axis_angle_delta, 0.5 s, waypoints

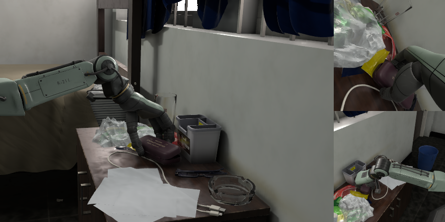R 668 182 22, 13 -33 -93, 92 40 -1, 52, tips 20 22 148, 27 94 150, 6 93 150, -16 92 145. Camera 373 -819 394, 31 92 -24, 95 -31 4

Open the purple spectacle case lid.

position: -0.2 0.2 -0.5; rotation: -0.83 -0.56 -0.05 21.4; gripper: 3.5; thumb: 0.2 1.8 -0.3; index: 0.0 -1.2 -0.1; middle: 0.0 -0.6 -0.1; ring: 0.0 -0.2 0.0
